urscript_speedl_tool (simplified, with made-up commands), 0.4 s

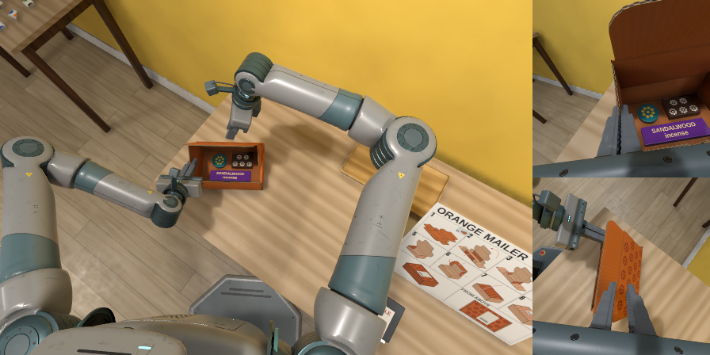R -133 764 450, -34 94 2, 7 0 100, 19. L -284 925 427, 5 58 82, 100 1 -7, 2. Base. Camera 1042, -4 93 37, 100 4 0

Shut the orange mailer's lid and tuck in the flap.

right: speedl(in_tool([-0.024, -0.032, 0.070, 0.01, 0.00, -0.07]), a=5)
right: rq_move(181)
left: speedl(in_tool([0.000, 0.000, 0.000, 0.00, 0.00, 0.00]), a=5)
left: rq_move(255)
set_base([0.000, 0.000, 0.000])
